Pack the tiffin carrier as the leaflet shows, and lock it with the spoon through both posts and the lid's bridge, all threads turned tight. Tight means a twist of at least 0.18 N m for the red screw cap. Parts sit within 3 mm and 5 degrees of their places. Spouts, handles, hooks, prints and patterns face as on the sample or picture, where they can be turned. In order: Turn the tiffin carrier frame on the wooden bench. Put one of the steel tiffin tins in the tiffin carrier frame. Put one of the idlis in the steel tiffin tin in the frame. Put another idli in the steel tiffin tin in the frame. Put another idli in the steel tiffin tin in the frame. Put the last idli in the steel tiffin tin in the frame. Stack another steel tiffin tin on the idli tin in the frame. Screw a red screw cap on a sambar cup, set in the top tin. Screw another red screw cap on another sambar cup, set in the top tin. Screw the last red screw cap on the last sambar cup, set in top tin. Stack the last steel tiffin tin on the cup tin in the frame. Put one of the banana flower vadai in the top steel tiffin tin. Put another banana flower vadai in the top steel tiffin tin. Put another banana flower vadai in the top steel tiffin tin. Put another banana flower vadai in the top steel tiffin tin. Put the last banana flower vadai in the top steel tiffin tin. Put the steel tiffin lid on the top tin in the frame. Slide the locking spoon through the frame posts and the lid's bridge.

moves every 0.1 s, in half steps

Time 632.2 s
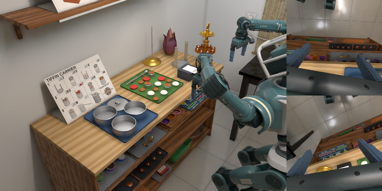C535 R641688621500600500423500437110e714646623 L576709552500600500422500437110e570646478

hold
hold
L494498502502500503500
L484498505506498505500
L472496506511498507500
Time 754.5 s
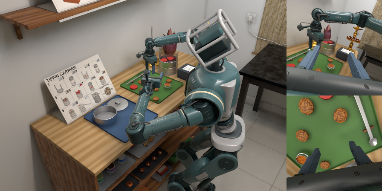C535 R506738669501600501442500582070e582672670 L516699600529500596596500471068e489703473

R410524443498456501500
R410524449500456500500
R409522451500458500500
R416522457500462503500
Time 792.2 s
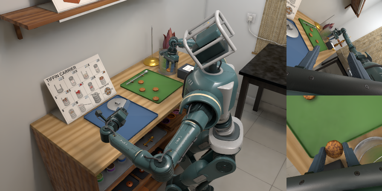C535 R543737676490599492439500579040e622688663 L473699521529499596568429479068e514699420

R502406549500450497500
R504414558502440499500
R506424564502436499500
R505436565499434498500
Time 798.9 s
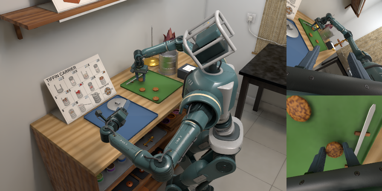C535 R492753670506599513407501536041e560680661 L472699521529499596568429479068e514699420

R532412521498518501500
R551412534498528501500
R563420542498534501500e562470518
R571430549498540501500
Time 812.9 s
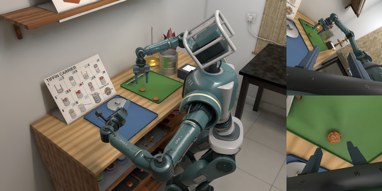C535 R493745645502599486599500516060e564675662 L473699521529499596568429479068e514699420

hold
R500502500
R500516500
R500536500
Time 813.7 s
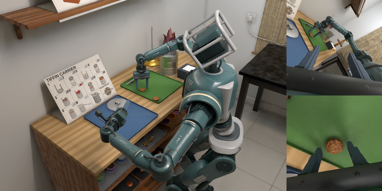C535 R493757645503599487599500516060e562679662 L473699521528499596568429479068e514699420

R500518500
R500514500500500500480
R500510500
hold
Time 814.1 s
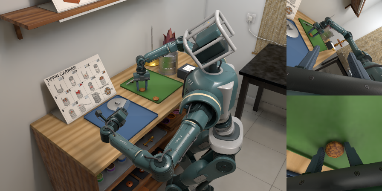C535 R493760645503599487599500516044e562680661 L473699521528499596568429479068e514699420

hold
hold
hold
R501496502
R505480506500494500500
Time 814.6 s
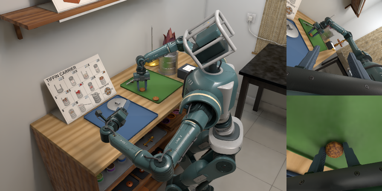C535 R494760645503599487599500516041e562680662 L473699521528499596568429479068e514699420

R509462515501484502500
R524448534502468503500
R538442552504452505500
R545444561505440506500
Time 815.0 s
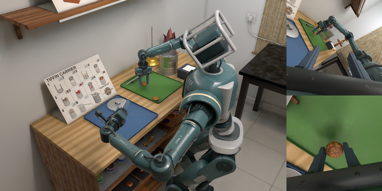C535 R497751650503599488595501533041e569677664 L472699521529499596568429479068e514699420

R548444569505434506500
R550448568504434505500
R548450569505434504500
R550452570505432504500e548488506
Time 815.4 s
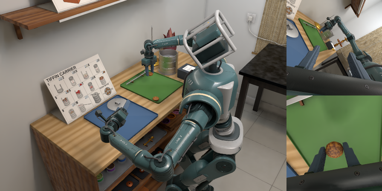C535 R508740664503600493569503573041e581676667 L472699521529499596568429479068e514699420

R548452569504432502500
R551450569504432502500
R551452569506432501500
R548452569504432499500
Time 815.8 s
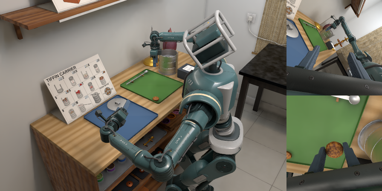C535 R520728681503600498519501598041e591675668 L473699521529499596568429479068e514699420

R547452567504432499500
R548452569506432498500
R551452569505432496500
R551450569505432496500
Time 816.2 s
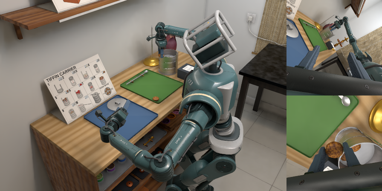C535 R530717696504600503470498595041e597675668 L473699521529499596568429479068e514699420

R550452568505432496500
R548454569505432494500
R548462569505432494500
R548474569504432492500
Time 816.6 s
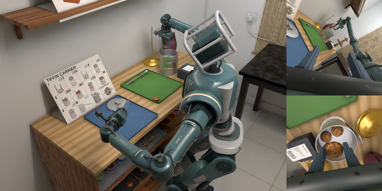C535 R541708710504600508428497569041e599674668 L472699521528499596568429479068e514699420

R549492566504434492500
R537524555505446494500
R528554539504460495500
R514562522502478496500
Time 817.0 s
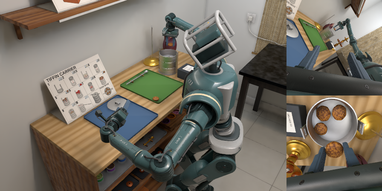C535 R548710721505599512408500539041e601676668 L473699521528499596568429479068e514699420

R506554508
R500530500
R500510500500500500500
hold
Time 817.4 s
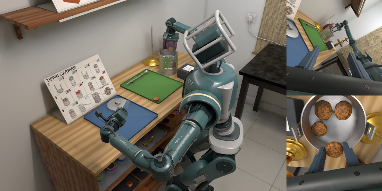C535 R550719723505599513405501533041e602678668 L473699521528499596568429479068e514699420

hold
R499520498
R499540498
R500550500
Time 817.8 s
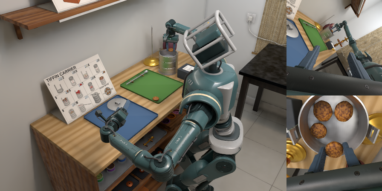C535 R550722723505599513405501532041e603678668 L473699521528499596568429479068e514699420

R500548500
R500536500
R500526500
R500520500
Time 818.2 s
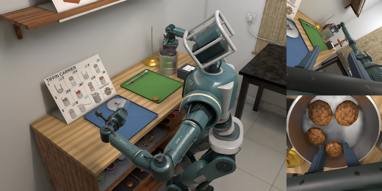C535 R550732723505599513405501533041e604680667 L473699521528499596568429479068e514699420

R500516500500500500506
R500510500
hold
R500500500
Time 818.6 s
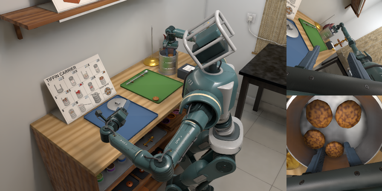C535 R550734723506599513405501533047e604680667 L473699521529499596568429479068e514699420

hold
hold
R500476500
R499450496
R493428478
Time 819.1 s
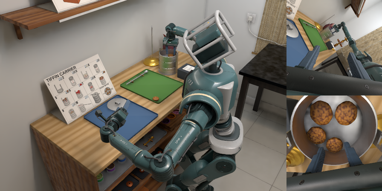C535 R550727722505599513405501533047e604680667 L473699521529499596568429479068e514699420

R486422455500502500500
R478438429500504500500
R472468408500506500505
R470494399500506500500
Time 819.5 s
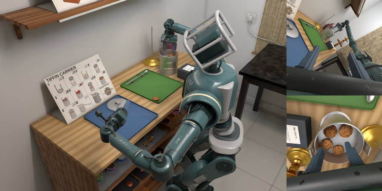C535 R545716709505599513406500535050e606679667 L473699521529499596568429479068e514699420

R468510396499506498500
R468520396499506498500
R466526395497506500500
R469530398498506501500
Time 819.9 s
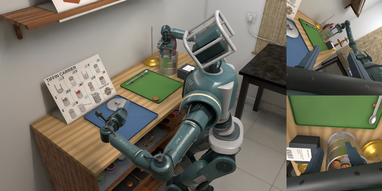C535 R538720684506599513408501540052e607680667 L473699521529499596568429479068e514699420

R468532396498506501500
R467530399
R467532399497504500500e464486503
R468530400497506500500e457482503
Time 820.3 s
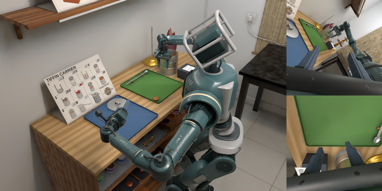C535 R531727662507599513410501543052e602679668 L473699521528499596568429479068e514699420

R469528398498506501500
R469530398500506500500
R468532400500506500500
R468532400498506501500
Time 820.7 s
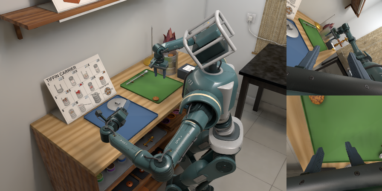C535 R524733641507599513412500547052e589676668 L473699521529499596568429479068e514699420

R470532402498506501500e420486488
R470536402500506500500
R470538409500504500500
R479540433498504501500
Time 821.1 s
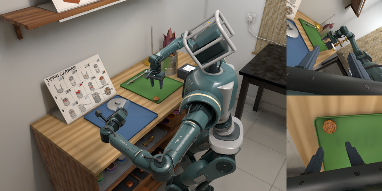C535 R518740623508599513413500550052e570674664 L472699521528499596568429479068e514699420

R487534460
R494520482
hold
R500500500
